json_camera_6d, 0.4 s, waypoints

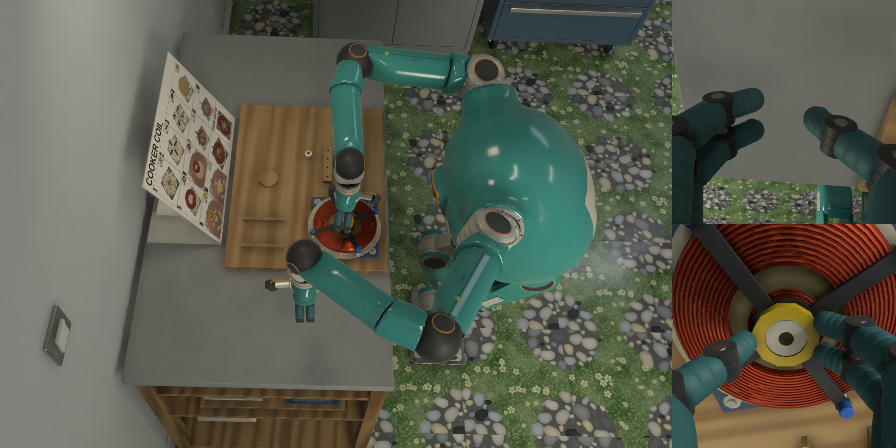R 24 -16 1742, -3 52 86, -19 84 -51, 37, tips 0 -27 145, 12 27 146, -12 27 146. L -71 185 1525, -4 51 86, -4 -86 51, 26, tips 0 22 145, 12 -21 146, -12 -21 146. Base. Camera 1552, 4 -51 -86
{"right": {"position": [0.024, -0.016, 1.742], "rotation": [0.982, 0.176, -0.072, -0.188, 0.839, -0.511], "gripper": 0.037, "thumb": [0.000, -0.027, 0.145], "index": [0.012, 0.027, 0.146], "middle": [-0.012, 0.027, 0.146]}, "left": {"position": [-0.071, 0.185, 1.525], "rotation": [-0.999, 0.016, -0.052, -0.040, -0.861, 0.506], "gripper": 0.026, "thumb": [0.000, 0.022, 0.145], "index": [0.012, -0.021, 0.146], "middle": [-0.012, -0.021, 0.146]}, "base": [0.000, 0.000, 0.000]}

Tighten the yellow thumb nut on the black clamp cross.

{"right": {"position": [0.026, -0.016, 1.742], "rotation": [0.465, 0.763, -0.449, -0.885, 0.383, -0.264], "gripper": 0.022, "thumb": [0.000, -0.020, 0.143], "index": [0.012, 0.020, 0.145], "middle": [-0.012, 0.021, 0.145]}, "left": {"position": [-0.071, 0.185, 1.524], "rotation": [-0.999, 0.016, -0.051, -0.040, -0.861, 0.506], "gripper": 0.025, "thumb": [0.000, 0.022, 0.145], "index": [0.012, -0.021, 0.146], "middle": [-0.012, -0.021, 0.146]}, "base": [0.000, 0.000, 0.000]}
